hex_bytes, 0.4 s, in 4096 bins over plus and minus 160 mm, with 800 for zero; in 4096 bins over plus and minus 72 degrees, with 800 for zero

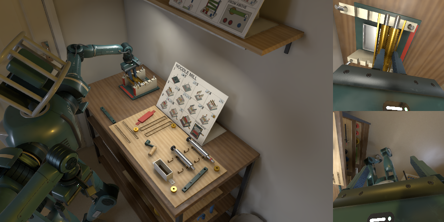R -271 740 431, -1 100 0, -39 0 -92, 110. L -220 945 1434, 10 99 7, -80 13 -59, 21. Base. Camera 1854, 0 65 76, 100 0 0

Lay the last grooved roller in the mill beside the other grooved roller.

8008008008008008000007F781086C800800800FF6800800800
